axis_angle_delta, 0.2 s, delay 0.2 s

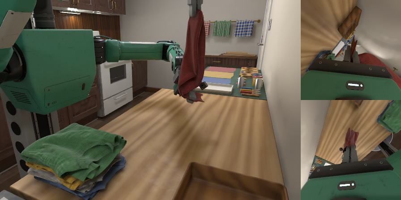R 626 0 399, 3 8 -100, -72 -69 -8, 3. L 623 23 157, 40 -85 -33, 50 -10 86, 4. Base. Camera 773 -576 352, -41 85 -32, 90 43 -1

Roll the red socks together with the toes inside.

right position: 0.1 -0.2 -0.3; rotation: 0.69 0.51 -0.52 0.8; gripper: 0.1
left position: 0.2 0.1 0.0; rotation: 0.40 -0.89 0.23 13.8; gripper: 0.0
base: 0.0 0.0 0.0
